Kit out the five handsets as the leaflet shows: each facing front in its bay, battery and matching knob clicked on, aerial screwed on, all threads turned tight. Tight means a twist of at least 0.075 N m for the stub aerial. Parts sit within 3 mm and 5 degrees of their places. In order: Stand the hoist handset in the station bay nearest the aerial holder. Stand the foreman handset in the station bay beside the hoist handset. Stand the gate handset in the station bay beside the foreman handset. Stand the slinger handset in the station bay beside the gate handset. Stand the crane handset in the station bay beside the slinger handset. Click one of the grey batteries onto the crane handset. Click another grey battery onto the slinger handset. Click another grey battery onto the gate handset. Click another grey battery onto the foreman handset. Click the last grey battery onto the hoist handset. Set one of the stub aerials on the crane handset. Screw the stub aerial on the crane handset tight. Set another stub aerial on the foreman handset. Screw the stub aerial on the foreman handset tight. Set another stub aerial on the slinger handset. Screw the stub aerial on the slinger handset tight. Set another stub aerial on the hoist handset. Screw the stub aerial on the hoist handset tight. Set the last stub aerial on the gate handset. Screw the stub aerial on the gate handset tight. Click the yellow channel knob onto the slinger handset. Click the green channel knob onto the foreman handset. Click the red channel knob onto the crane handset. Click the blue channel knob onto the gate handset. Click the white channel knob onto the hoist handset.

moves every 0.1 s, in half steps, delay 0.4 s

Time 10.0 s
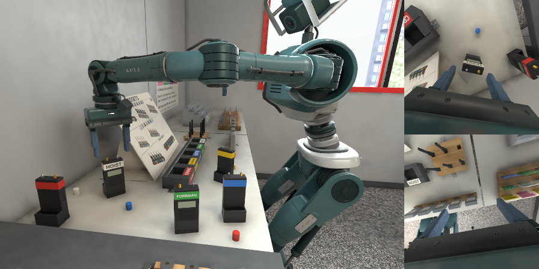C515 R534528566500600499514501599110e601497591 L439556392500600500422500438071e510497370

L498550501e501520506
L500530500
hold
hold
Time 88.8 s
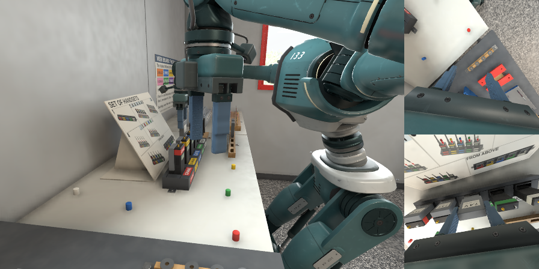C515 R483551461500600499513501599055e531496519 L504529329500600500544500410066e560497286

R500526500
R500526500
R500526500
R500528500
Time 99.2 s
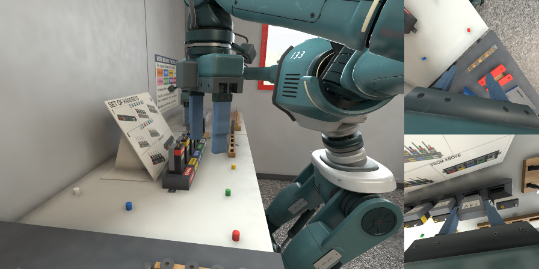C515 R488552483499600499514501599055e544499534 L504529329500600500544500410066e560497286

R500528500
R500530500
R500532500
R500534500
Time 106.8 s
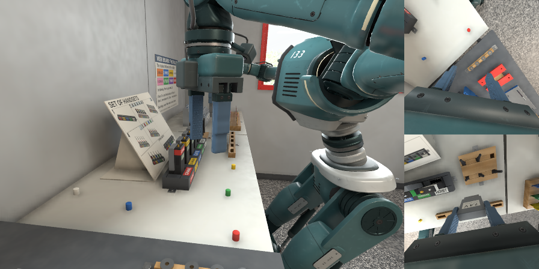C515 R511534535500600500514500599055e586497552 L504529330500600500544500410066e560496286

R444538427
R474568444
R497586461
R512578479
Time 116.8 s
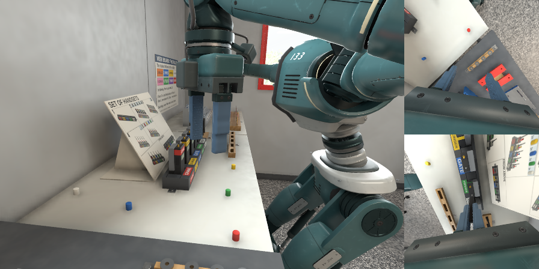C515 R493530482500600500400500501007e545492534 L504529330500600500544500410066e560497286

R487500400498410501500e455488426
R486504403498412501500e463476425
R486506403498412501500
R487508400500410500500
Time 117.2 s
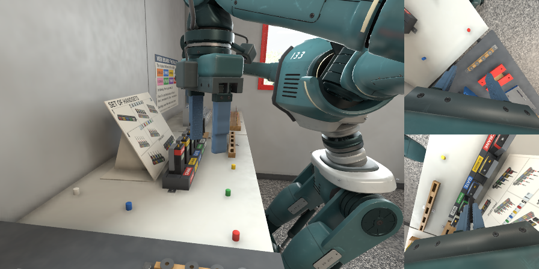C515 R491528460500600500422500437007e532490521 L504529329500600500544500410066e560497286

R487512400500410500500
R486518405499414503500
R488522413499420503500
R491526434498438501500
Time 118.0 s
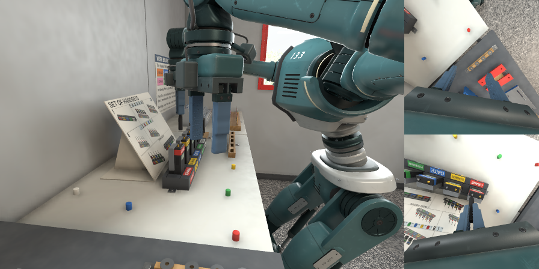C515 R485532417500600500543499410007e518489484 L504529329500600500544500410066e560497286

hold
R502508499
R502518499
R501522502
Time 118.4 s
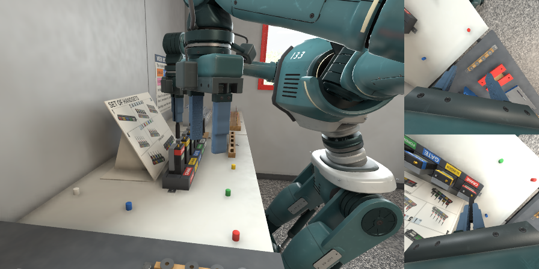C515 R484536411501600499560499420007e517491478 L504529329500600500544500410066e560497286

R501518502
R500514500
R500512500
R500512500
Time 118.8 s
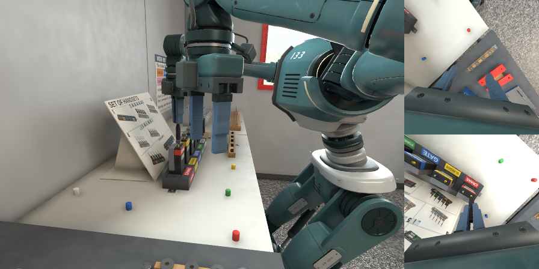C515 R484538411500600499560499420007e517492479 L504529329500600500544500410066e560497286

R498512501
hold
hold
hold
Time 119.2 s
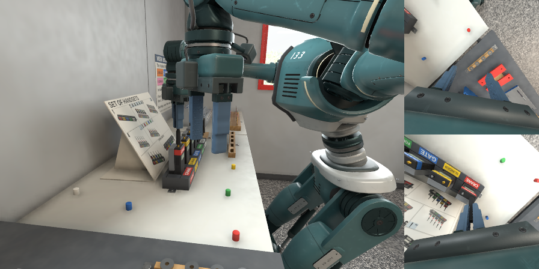C515 R484541411500600499560499420007e517494479 L504529329500600500544500410066e560497286

R500506500500546500500
R500506500500592500500
R498506501500608500500
R498506501500608500500
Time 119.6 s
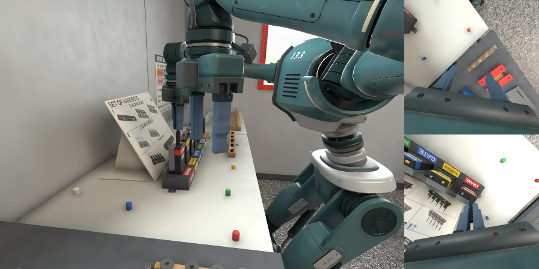C515 R484542411501600499560499420007e517494479 L504529329500600500544500410066e560497286

R499506503500610500500
R501506502500610500500
R501506502500610500500
R500506500500602500515
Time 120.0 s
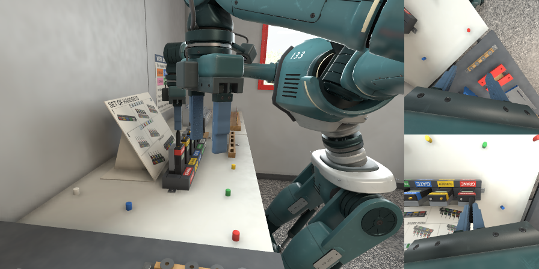C515 R484542411501600499499499400007e517494479 L504529329500600500544500410066e560497286

R498506501500564500500
R500502500500524500500
hold
R500494500 L499498503
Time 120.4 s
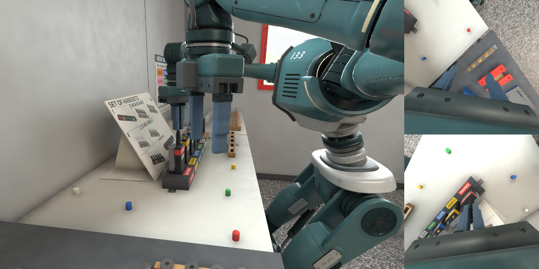C515 R484542411500600499427499432008e517494480 L504529329500600500544500410066e560497286

R498470501 L495494518500494500500
R500442500 L491488537500488500460
R500414504 L483490568500480500460
R501398511500498500500 L477494592500472500460
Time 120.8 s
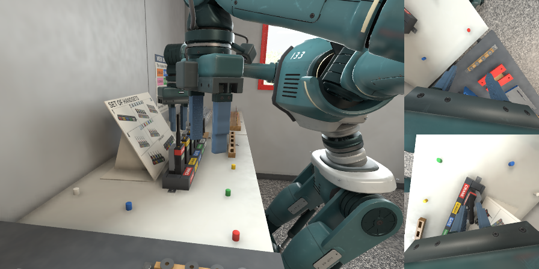C515 R484543411500600499415500448022e517494480 L504529330500600500544500410066e560497286

R500410533 L473496608500466500467e416456542
R500434557500496500504e513460542 L472498615503464501500e414454553
R500468586500492500500e517474574 L471498617503464501500e414456562
R502496609500490500500e523484597 L471498617500464500500
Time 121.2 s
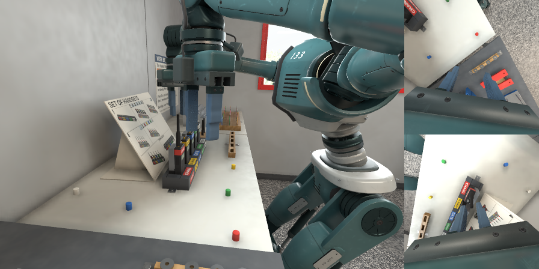C515 R484528412500600499415500447022e518488479 L501527341501600500554499416052e553494288

R503516620499490498500e529498605 L471500617500464500500
R502526623502490499500e534512601 L470500616503464501500
R503534620502490499500e538522595 L472500615503464501500
R501538616500492500500 L472500615500464500500
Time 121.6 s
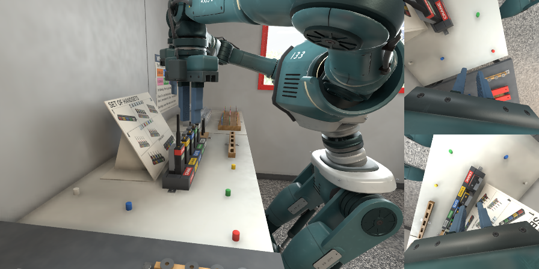C515 R484517427500600499418499443026e521479488 L494526365500600499575499434024e534484300

R501542616500492500500 L471502608501466502500
R502544618501490497500 L475504598501470502500
R503544616502490499500 L482508570503478501500
R502546614502490499500 L487512543503486501500
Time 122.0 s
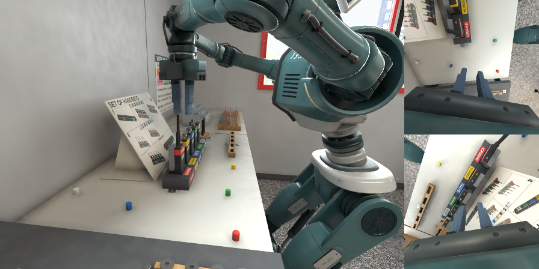C515 R485523454499600499422499437026e528481511 L488526391500600499590499457024e517477320

R502546614502492499500 L493508519501492502500
R502548614500492500500 L496502506
R503548616500490500500
R503548616500490500500e547516533
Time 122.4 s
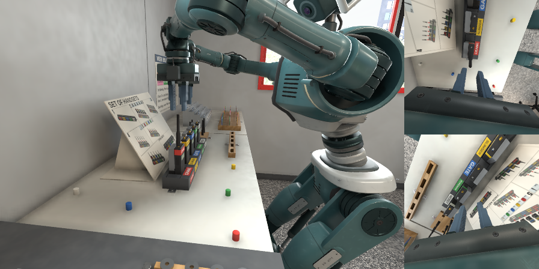C515 R485532480500600499427499432026e539488528 L483527410500600499597499476024e508475339

R502548614501490502500
R501550612503492501500
R502550607502492499500
R502546598500492500500
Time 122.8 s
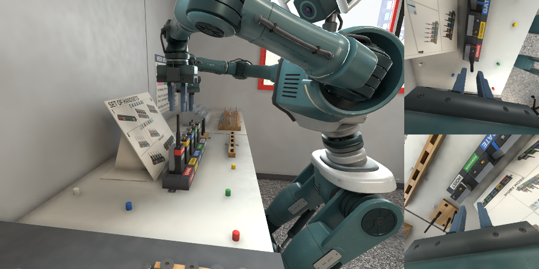C515 R485543505500600499432499427026e551495539 L482528411499600499598500478024e507475341

R502540574501494502500
R501530546503496501500
R501516522
R499504507
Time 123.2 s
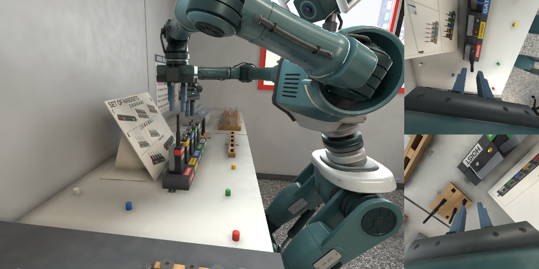C515 R486554530500600499437499422026e559499544 L482528411499600499598500478024e507475341

R498500501500500500500
R499500498
R501506497 L500504500
R501532497 L503532501
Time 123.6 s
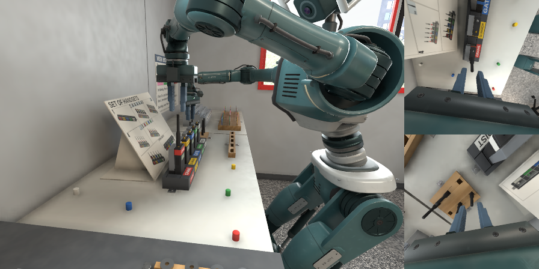C515 R486559538499600500439500421026e561501545 L482528411499600499598500478024e507475341

R499560498 L503560501e495518498
R499568498 L502566499
R500556500 L502556499502500499500
R500532500 L502532499
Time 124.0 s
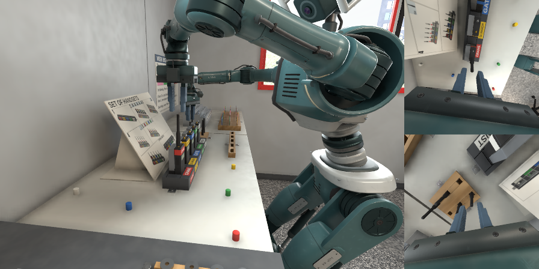C515 R486561538499600500439499421026e561501545 L482529411499600499598501478024e507475341

L500510500
hold
R500498500498500501474 L500500500500500500476
hold
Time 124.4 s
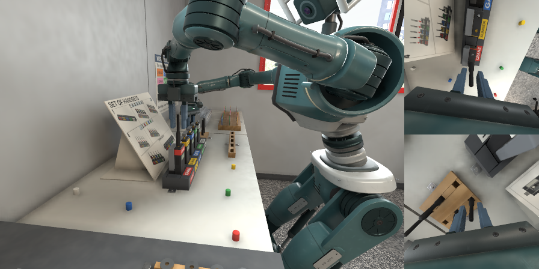C515 R486574538500600500439500421026e560506544 L483542411500600499598500478024e506480341

R500500500500500500500
hold
hold
hold
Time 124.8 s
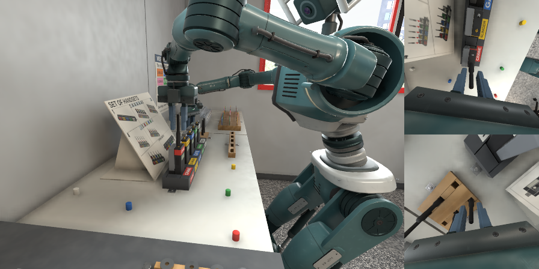C515 R486574538499600499439499421020e560506544 L482543411500600500598500478018e506481341

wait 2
R500472500
R501438497
R501408484500494500500
R503394468500484500500
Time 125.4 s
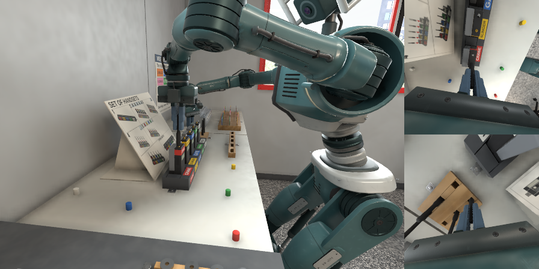C515 R486574538499600499439499421007e560506544 L483543411500600500598500478007e506481341

R506396442499472498500
R510410418499460498500
R512428397500450500500
R513446386499446498500
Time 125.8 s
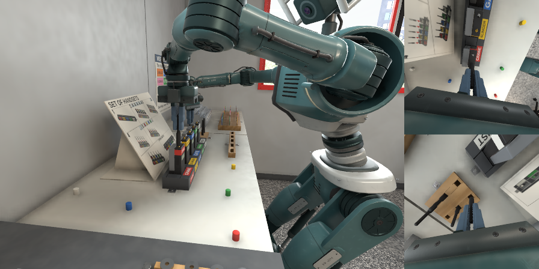C515 R486562537499600500440499420007e561502545 L483543411500600500598500478007e506481340

R512462380499442498500e467480480
R513472377500440500500
R514482379500440500500
R512492384499444498500
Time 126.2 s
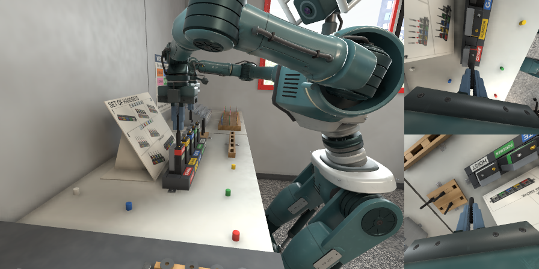C515 R488542520499600500466499406007e559496544 L483543411500600500598500478007e506481341

R510502407499456498500
R508508437498470501500
R505506469498484501500
hold
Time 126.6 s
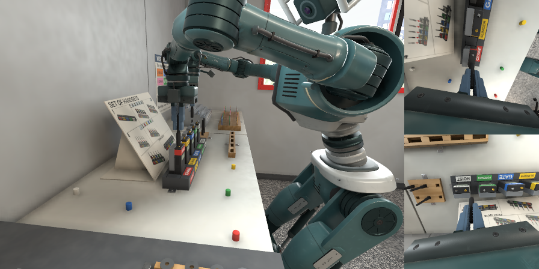C515 R491535493499600500511500401007e550493539 L483543411500600500598500478007e506481341

hold
hold
R499508503
R499518503
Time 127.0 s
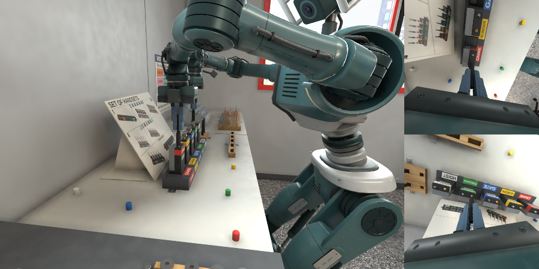C515 R493536478499600500535500406007e544493533 L483543411500600500598500478007e506481341

R500522500
R500518500
R500514500
R500512500
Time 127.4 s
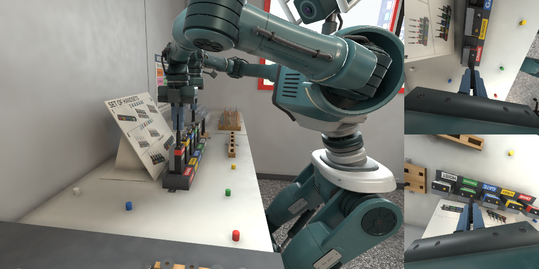C515 R493537479499600499535500406007e544493534 L483543411500600500598500478007e506481341

R500512500
R500512500
hold
hold
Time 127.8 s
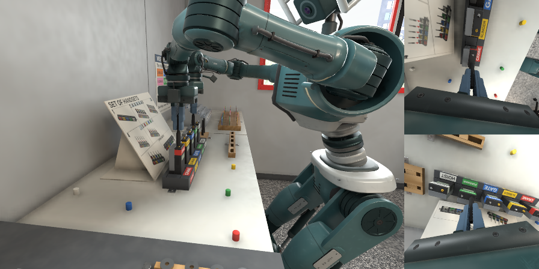C515 R493541478500600499535500406007e544495534 L483543411500600500598500478007e506481340

R498504501500548500500e499490498 L500500500500548500500
R498504501500594500500 L500500500500596500500
R500504500500610500500 L500500500500612500500
R500504500500612500500 L498500501500612500500e498508501
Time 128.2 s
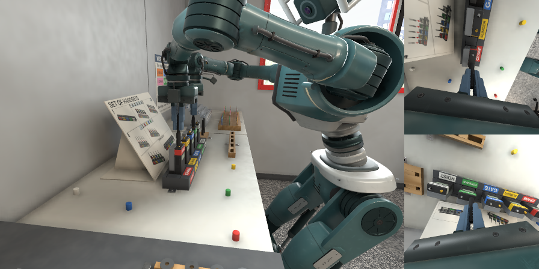C515 R493542478499600499535500406007e544496534 L483543411500600500598500478007e506481341

R500504500500612500500 L498500501500612500500
R498504501500614500500 L500500500500614500500
R498504501500614500500 L500500500500614500500
R500504500500614500500e503492501 L501500502500612500500e498506501
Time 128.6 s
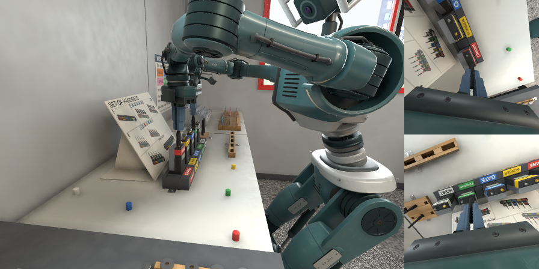C515 R493542478500600499470499405007e544495534 L483543411500600499562500422007e505483340

R500504500500612500500 L499500503500612500500
R498504501500612500500 L498500501502614499500
R498504501500614500500 L498500501502614499500
R498504501500614500500 L500500500503612501500e500508496
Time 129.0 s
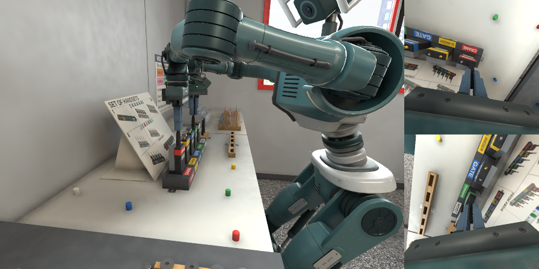C515 R493542478500600499408500460007e544495534 L483543411500600499481499402007e505486340

R501504502500612500500 L501500502503612501500
R500504500500612500500e504494503 L499500503502612499500
R498504501500612500500 L499500503502612499500
R498504501500614500500 L500500500503614501500e501502497
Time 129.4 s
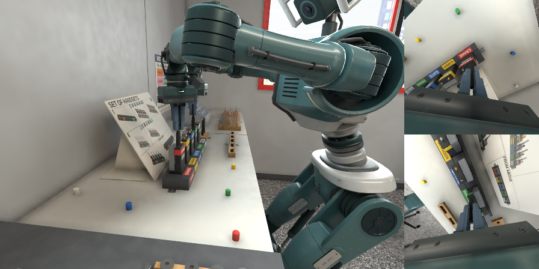C515 R493542478500600499410500543007e544493534 L483543411500600499413500451007e504488340

R501504502500614500500e503492501 L500500500503614501500
R501504502500612500500 L500500500502612499500
R500504500500612500500 L500500500500612500500
R500504500500614500500 L500500500500614500500
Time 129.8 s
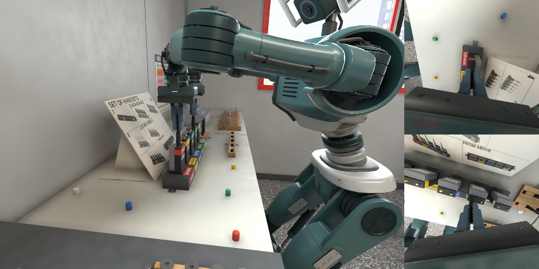C515 R493543478500600499472501596007e544492534 L483543411500600498406501534007e504490340

R500504500500614500500 L500500500502614499500
R501504502500612500500e502492499 L498500501502612499500e499504498
R501504502500612500500 L500500500500612500500
R500504500500614500500 L500500500500614500500
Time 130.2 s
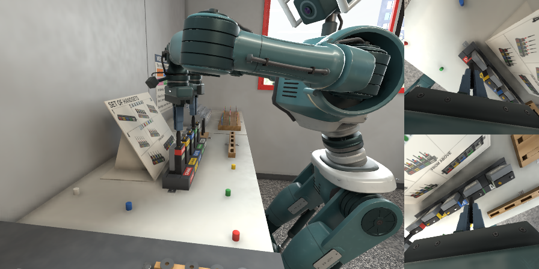C515 R493543479500600499554501584007e544491534 L483543411500600499464501593007e504491340

R498504501500614500500 L500498500500612500500e500502500
R498504501500596500510 L500498500500596500510
R500504500500516500506 L500500500500516500507
R500502500500430500500 L500500500500430500500
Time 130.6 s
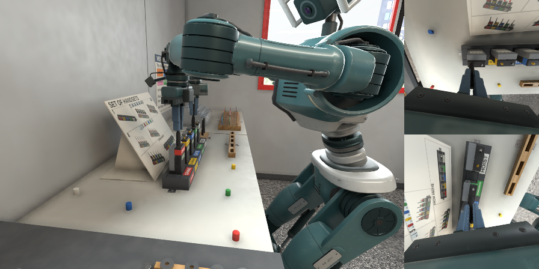C515 R493543479499600499599501515007e545490534 L483543411500600499548501588007e504493340

R500498500500390500500e500500500 L500500500500390500500e500494500
R500498500500384500500 L500500500500382500500
R500500500500382500500 L500500500500382500500e501488502
R500500500500382500500 L500500500499382498500
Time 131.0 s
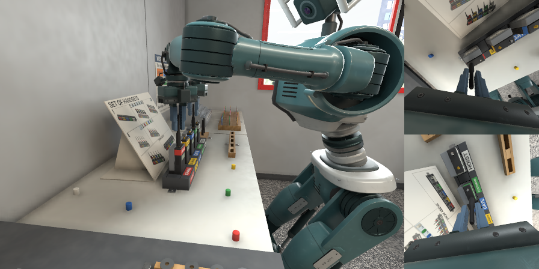C515 R493543479500600499598500480014e545490534 L483543411500600499575501566014e504494340

R500500500500382500500 L500500500499382498500
R500500500500382500500 L500500500500382500500e502490499
R499500498498382501500e500500500 L500500500500384500500
R500500500498384501500 L501500502500384500500
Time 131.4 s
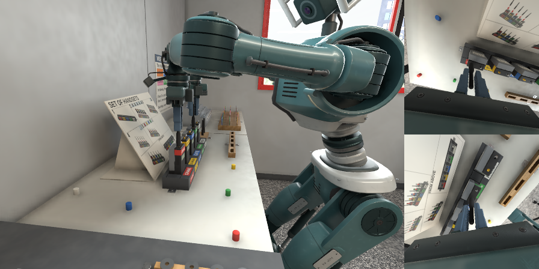C515 R493543479500600499577500564013e544490534 L483543411500600499496501600014e504492340

R500500500500384500500 L500500500500382500500
R500502500500382500500 L500502500500382500500
R500500500500382500500 L500500500500382500500e502490499
R500500500500382500500 L500500500499382498500
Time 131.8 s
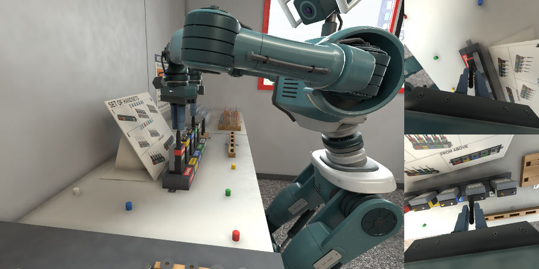C515 R493543478500600499498501600013e544492534 L482543411500600499419500559014e504490340

R500500500500382500500e500500500 L500500500499384498500
R500500500500384500500 L500502500500384500500
R500500500498384501500 L500500500500382500500e503484501
R500500500498382501500 L500498500500382500500
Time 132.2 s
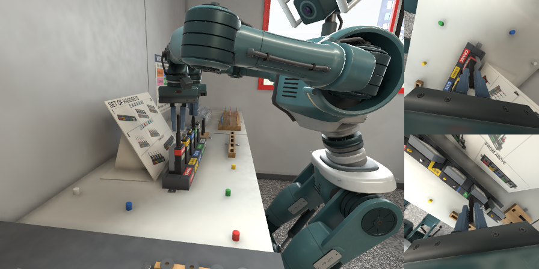C515 R493543479500600499421500561013e544493534 L482543411499600499404499473014e504489340

R500500500500382500500 L501498502500382500500
R500500500500382500500 L502500499500382500500
R500500500500382500500e500498500 L500502500500384500500e503486501
R500500500500384500500 L500500500500384500500
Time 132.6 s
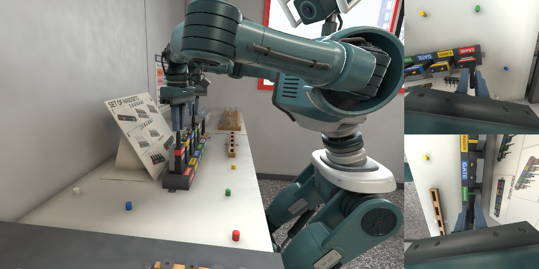C515 R493543479500600499403499477013e544494534 L482543411500600499460499408014e505487340

R500500500500382500500 L500500500500382500500
R500502500500382500500 L500500500500390500500e503488501
R500500500500384500500 L500500500500432500500
R500500500500392500500
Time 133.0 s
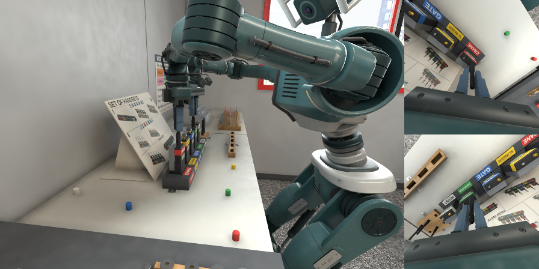C515 R493543479500600499458499409013e544495534 L482543411500600499547499412014e505484340

R500500500500432500500
R500500500500476500500 L500500500500500500500
hold
hold
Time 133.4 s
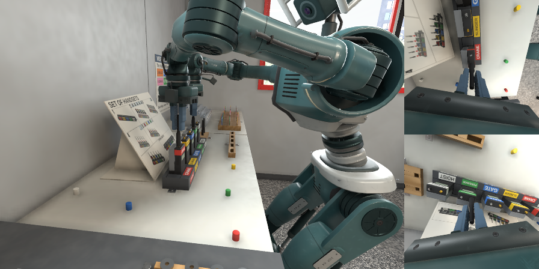C515 R493543479500600499543499410013e544496534 L483543411500600499590500457014e505482341

R500500500500550500486e504492503 L500500500500546500486
R500500500500600500500 L500500500502592499500
R500500500500616500500 L500500500502608499500
R500500500500618500500 L500500500500608500500e498508501
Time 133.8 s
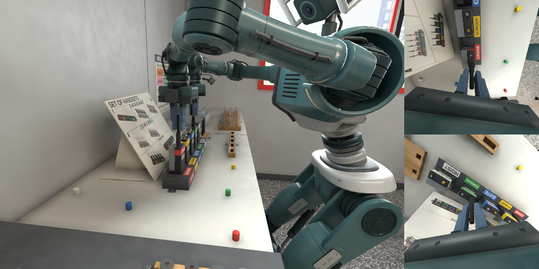C515 R493543479500600499561499420013e544496534 L483543411500600499590500457014e505482341

R500500500500618500500 L500500500500608500500
R500500500500618500500 L498500501500608500500
R498500501500618500500e500490500 L498500501501608502500e499508498
R498500501500618500500 L500500500503608501500
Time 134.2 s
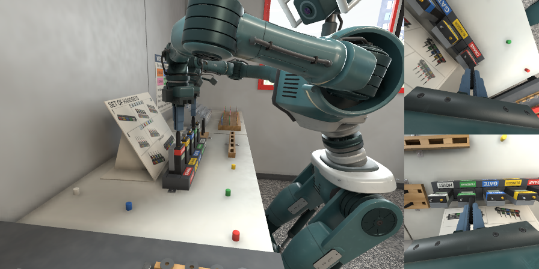C515 R493543478500600499495499400007e544495534 L483543411500600499546499411007e505484340

R500500500500616500500 L498500501503608501500
R500500500500616500500 L499500503501610502500e498508501
R500500500500618500500 L501500502501610502500
R500500500500618500500 L500500500503608501500
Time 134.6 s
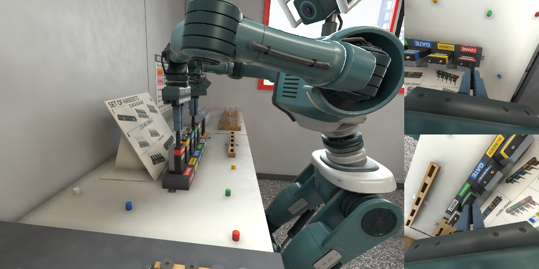C515 R493543479500600499418499442007e544494534 L483543411500600499466499406007e505486340

R500500500500618500500e500492500 L498500501502608499500e500504500
R500500500500618500500 L499500503502608499500
R500500500500618500500 L501500502502610499500
R500500500500618500500 L501500502502610499500
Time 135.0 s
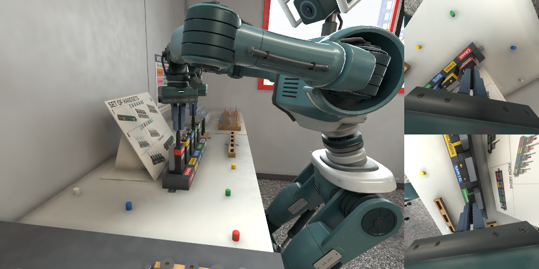C515 R493543479500600499404500527007e544494534 L483543411500600498407499462007e504488340

R500500500500618500500e500492500 L503500501502608499500e501506497
R500500500500618500500 L503500501502608499500
R500500500500616500500 L501500502502608499500
R500500500500616500500 L500500500502608499500e499508498
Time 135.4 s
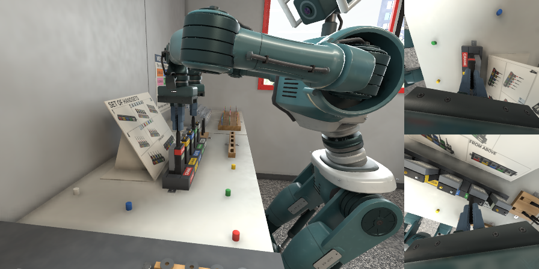C515 R493543478500600499462501592007e544493534 L482543411500600498410500543007e504490340

R500500500500618500500 L500500500502608499500
R500500500500618500500 L500500500502608499500e501500497
R500500500500618500500e503494501 L500500500500610500500
R500500500500618500500 L500500500500610500500
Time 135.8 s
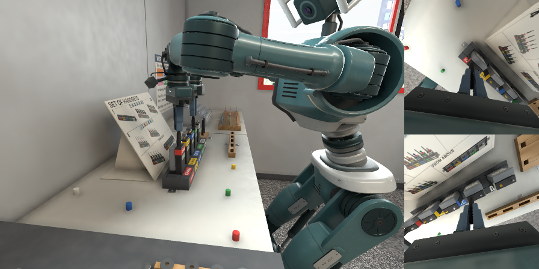C515 R493543478500600499548501588007e544492534 L483543411500600499470501595007e504492340

R500500500500618500500 L500500500500608500500
R498500501500602500510 L500500500500592500510
R498500501500518500507e499494498 L500500500500512500506
R500500500500428500500 L500500500500428500500
